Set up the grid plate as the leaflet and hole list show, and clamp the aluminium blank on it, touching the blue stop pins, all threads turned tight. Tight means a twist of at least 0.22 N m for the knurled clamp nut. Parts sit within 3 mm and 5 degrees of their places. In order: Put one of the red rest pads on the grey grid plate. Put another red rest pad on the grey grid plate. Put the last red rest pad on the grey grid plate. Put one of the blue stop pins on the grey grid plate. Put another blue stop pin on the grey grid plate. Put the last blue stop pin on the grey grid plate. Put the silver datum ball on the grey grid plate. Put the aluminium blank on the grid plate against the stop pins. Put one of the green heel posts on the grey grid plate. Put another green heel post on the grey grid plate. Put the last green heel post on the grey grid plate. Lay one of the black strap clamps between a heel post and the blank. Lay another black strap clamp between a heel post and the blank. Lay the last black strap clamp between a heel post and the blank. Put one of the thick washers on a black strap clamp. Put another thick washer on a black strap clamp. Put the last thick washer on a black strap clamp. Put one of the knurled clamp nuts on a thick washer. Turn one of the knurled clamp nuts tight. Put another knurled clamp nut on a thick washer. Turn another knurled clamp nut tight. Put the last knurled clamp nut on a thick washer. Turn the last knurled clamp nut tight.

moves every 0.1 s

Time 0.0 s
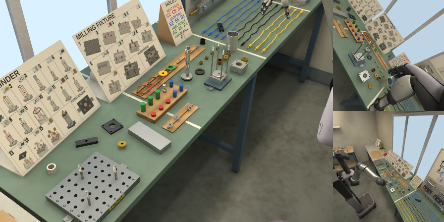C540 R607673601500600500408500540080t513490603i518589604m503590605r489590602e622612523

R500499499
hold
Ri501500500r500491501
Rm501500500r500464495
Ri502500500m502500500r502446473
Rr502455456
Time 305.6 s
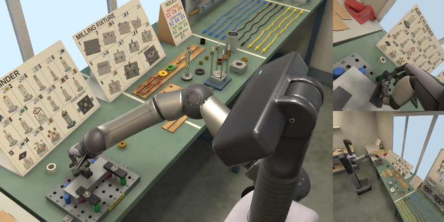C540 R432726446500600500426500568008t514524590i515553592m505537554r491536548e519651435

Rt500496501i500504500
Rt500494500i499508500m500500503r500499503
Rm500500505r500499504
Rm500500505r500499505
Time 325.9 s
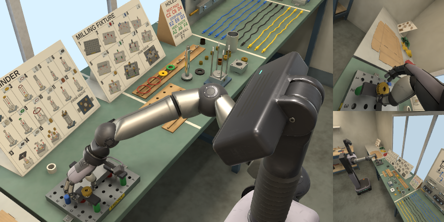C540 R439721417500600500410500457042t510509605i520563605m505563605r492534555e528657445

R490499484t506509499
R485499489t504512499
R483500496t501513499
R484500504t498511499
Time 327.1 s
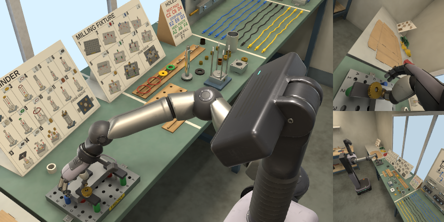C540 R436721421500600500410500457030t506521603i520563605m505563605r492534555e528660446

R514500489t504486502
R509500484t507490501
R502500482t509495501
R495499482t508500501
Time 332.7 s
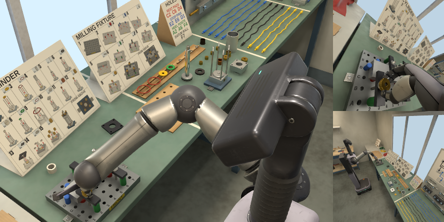C540 R442721420500600500472500596019t505524603i522554605m505557605r492536547e512642421

R500499499500515500500t520528488i496488496
hold
Ri495485495m499488495
Rt518526489m499492497
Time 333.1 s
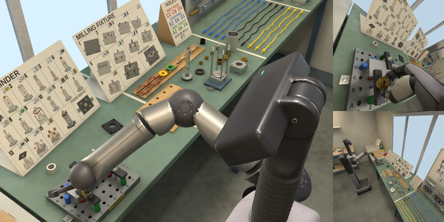C540 R443721420500600500485500599016t508525603i520556605m505552603r492536547e510643419

hold
hold
R496498498500500500500t511518494i499490497m500495498
Rt503504499i500498499m500499499
Rt500499500i500501500m500501500
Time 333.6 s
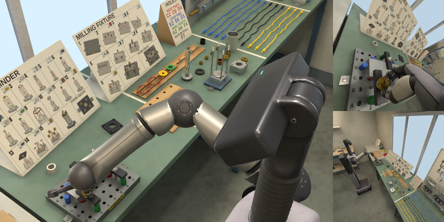C540 R443721420500600500485500599018t506524603i519557605m504553604r492536547e510643419

Rt501497500i500502500m500502500
Rt502497500i500503500m500503500
Rt503494500i500505500m500505500r500500501
R498500498t505491500i500508500m501510500r500499504
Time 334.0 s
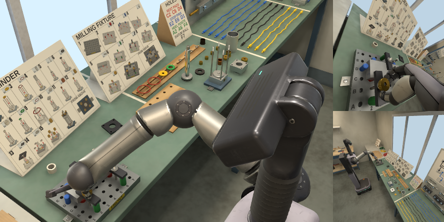C540 R442721420500600500485500599028t507519603i519561605m504558604r492536547e510643419

Rt505493501i500504500m501510501r500497505
Rt504496501m501508501r500498506
Rm500502501r500499505
hold
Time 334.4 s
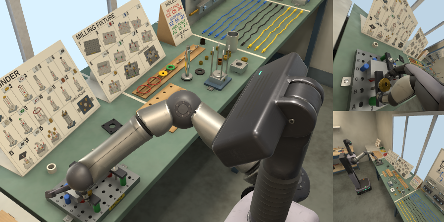C540 R441721420500600500485500599039t512513604i519565605m505566605r492534554e510643419

Rt501501500r500500502
Rm500499500
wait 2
R502491501
R504483504500499500500t500499500i501501500m500501500
R511475515500497500500
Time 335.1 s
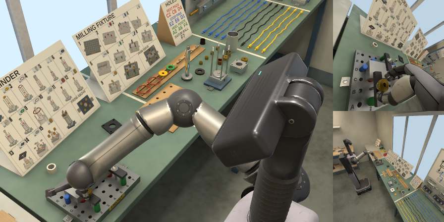C540 R442719421500600500485500599038t512514604i519565605m505565605r492534555e511642419

R519473528500494500500e529481523
R529480545500490500500e541482535
R537491558500487500500e549488542
R542503565500486500500e554494544
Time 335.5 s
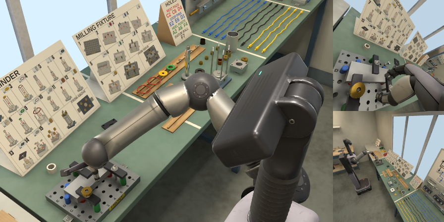C540 R449713434500600500475500597039t512513604i520565605m505566605r492534555e522636429

R543511565500486500500e555502542
R541520562500486500500e550509537
R538527556500487500500e544513531
R530526543501490500500e532514523
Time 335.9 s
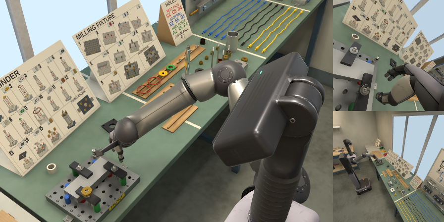C540 R463718455500600499460501592039t512513604i520565605m505566605r492534555e539638442

R521521530501493500500
R511512516
hold
hold
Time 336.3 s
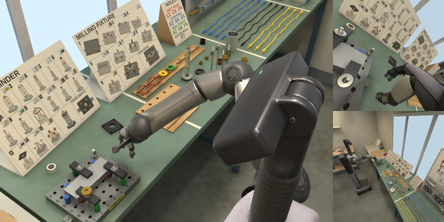C540 R468724463500600500454500589039t512513604i520565605m505566605r492534555e544641446

hold
hold
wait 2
B500498500
B501492500
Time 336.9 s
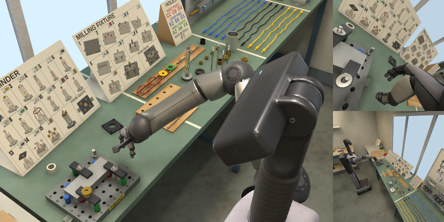C540 R468724464500600500454500589039t512513604i520565605m505566605r492534555e545641447

B501483500
B502474500
B502466500
B503458499
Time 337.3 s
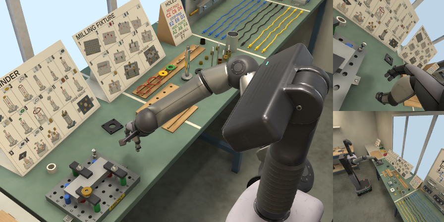C540 R473724472500600500454500589039t512513604i520565605m505566605r492534555e550641456

B504451499
B504445500
B504440500
B504436499
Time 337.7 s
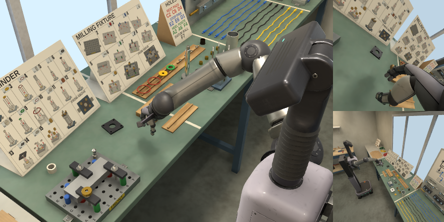C540 R486724493500600500454500589039t512513604i520565605m505566605r492534555e562641476

B505433499
B505432500
B505431500
B505431499
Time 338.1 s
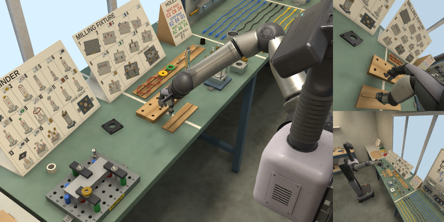C540 R501724519500600500455500589039t512513604i520565605m505566605r492534555e577641501

B505432499
B504435499
B504438500
B504443500
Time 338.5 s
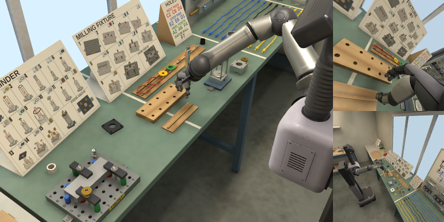C540 R516724544500600500455500589039t512513604i520565605m505566605r492534555e592641526

B504449500
B503456499
B503464499
B502472500
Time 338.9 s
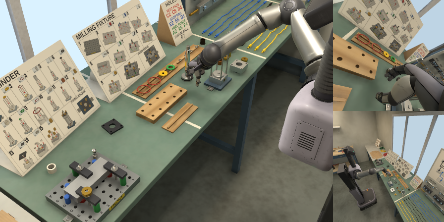C540 R527724561500600500455500589039t512513604i520565605m505566605r492534555e603641543

B501480500
B501488500
hold
hold
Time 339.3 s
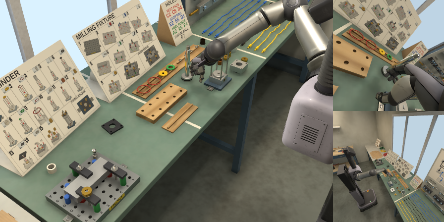C540 R530724566500600500455500589039t512513604i520565605m505566605r492534555e606641548

hold
hold
hold
hold
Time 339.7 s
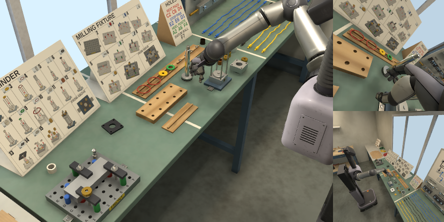C540 R530724566500600500455500589039t512513604i520565605m505566605r492534555e606641548

hold
hold
R502492502500499500500
R505483506
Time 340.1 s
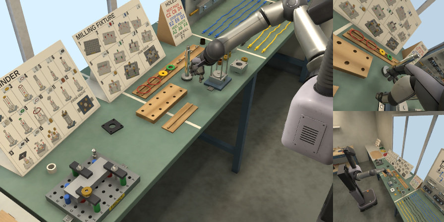C540 R530723566500600500455500589039t512513604i520565605m505566605r492534555e606641548

R509466513500497500500
R512452518500496500500
R516441524500494500500e539488500
R518436528500493500500e541492501
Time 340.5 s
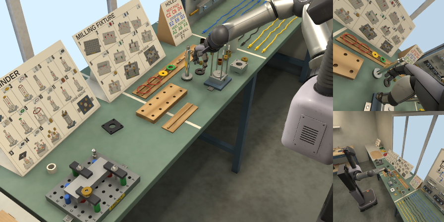C540 R533710572500600500451500587039t512513604i520565605m505566605r492534555e615637548

R522438533500492500500e541498502
R525444538500491500500e537502502
R529457545501490500500e534510505
R532472551501488500500
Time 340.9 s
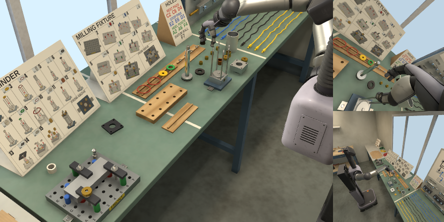C540 R541691584500600500443500582039t512513604i520565605m505566605r492534555e628637549

R535491555501488500500
R535509556501487500500
R533528552501488500500
R529542547501489500500
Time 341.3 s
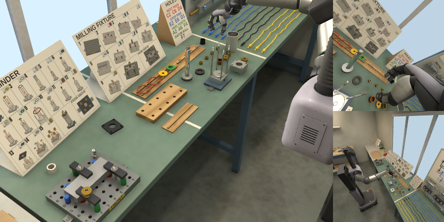C540 R552692603499600500432500573039t512513604i520565605m505566605r492534555e636645553

R527552543501490499500
R526556541501491499500
R526558541501491500500
R526558540501492500500
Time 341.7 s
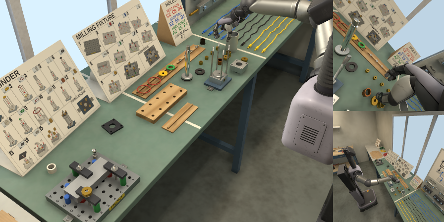C540 R560710617500600499424500565039t512513604i520565605m505566605r492534555e635655556

R524556537501492500500
R520551531501493500500
R514539521501495500500
R509527512501497500500
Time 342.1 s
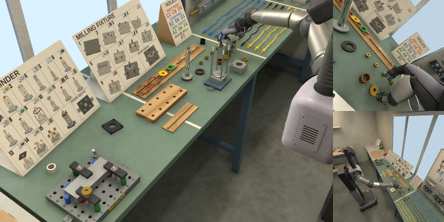C540 R567728629500600499419500558039t512513604i520566605m505566605r492534555e630665559

R504514505
R502506501
hold
hold
